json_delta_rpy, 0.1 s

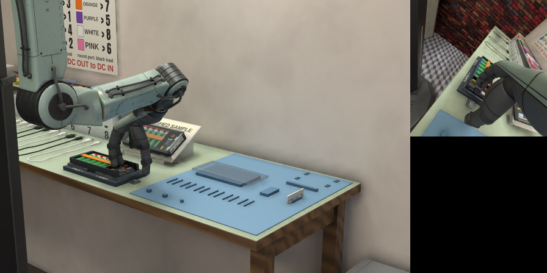R 124 332 49, 0 0 -100, -91 42 0, 85, tips 20 5 149, 31 108 150, 8 108 150, -14 48 80. Camera 739 -1201 596, -25 93 -28, 96 26 0

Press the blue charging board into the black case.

{"arm": {"position": {"x": 1.5, "y": 1.3, "z": -4.4}, "grip": 0.74}}
